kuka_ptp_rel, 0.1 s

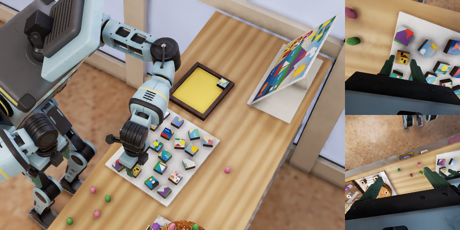R joints 152 58 -92 127 -59 100 -109, 357 -244 224, 0 0 -100, 0 100 0, 110. L joints 126 10 -99 89 -83 83 -99, 486 -15 42, -1 0 -100, -4 100 0, 43. Torso joints 381. Base. Camera 1023 -700 1579, -29 50 -81, 82 57 5

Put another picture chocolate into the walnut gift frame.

L: PTP_REL {A1 -0.42, A2 -0.02, A3 -0.28, A4 -0.07, A5 -0.40, A6 -0.35, A7 -0.03}
